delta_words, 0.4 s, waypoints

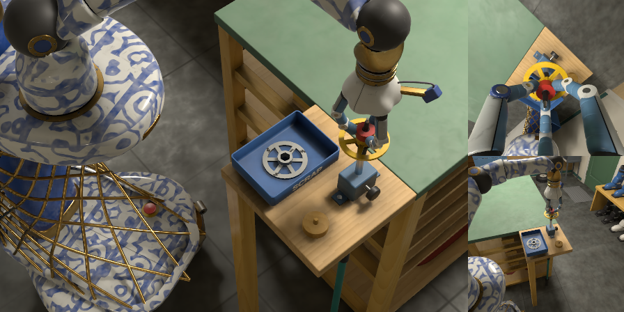R 173 990 718, 1 100 1, -67 1 -75, 24, tips 0 -21 145, 18 9 145, -18 9 145. Base. Camera 1169, -4 83 56, 100 5 0

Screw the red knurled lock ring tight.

R up 1 near 2 cw 50 close 15t500526485i465483474m532480475 B500500500
